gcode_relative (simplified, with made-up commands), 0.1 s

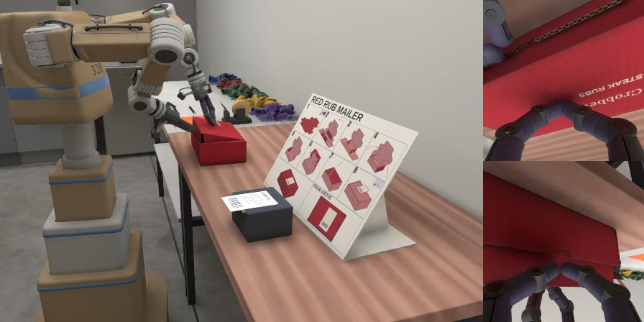R 379 -17 97, 65 48 -59, -59 80 0, 1, tips 0 -12 142, 0 5 144. L 462 13 111, 33 -10 -94, 30 95 0, 0, tips 0 5 142, 0 -5 143. Base. Camera 333 -1416 502, 15 92 -35, 99 -16 0

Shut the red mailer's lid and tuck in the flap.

T1 G91 G1 X-0.9 Y-12.7 Z8.1 A-1.2 B0.7 C3.1 S0.0
T1 M100 (thumb) 0.0 7.0 -3.0
T1 M100 (index) 0.0 -9.9 -5.4
T2 G91 G1 X-2.7 Y-0.9 Z-4.6
T2 M100 (thumb) 0.0 -1.2 -0.2
